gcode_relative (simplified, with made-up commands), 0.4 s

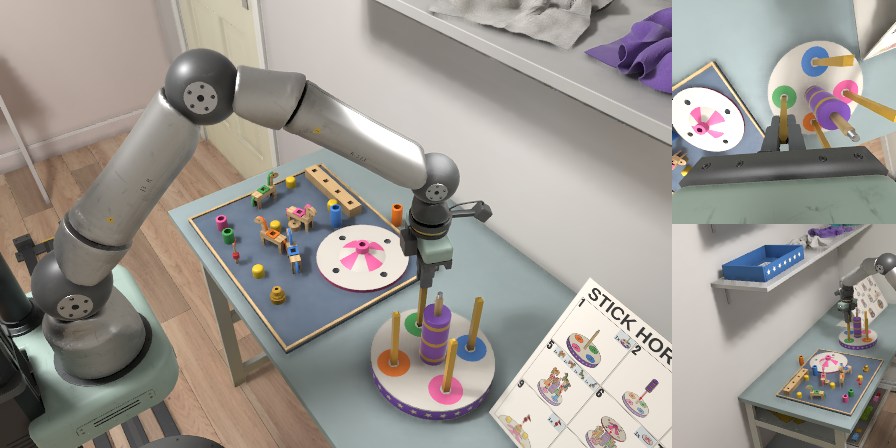R 560 -238 944, 1 0 -100, -38 -92 0, 10. Camera 55 -749 1708, 40 63 -67, 83 -56 -3

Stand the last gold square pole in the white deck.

G91 G1 X-0.1 Y-0.1 Z-19.0 A0.0 B0.0 C0.0 S0.0
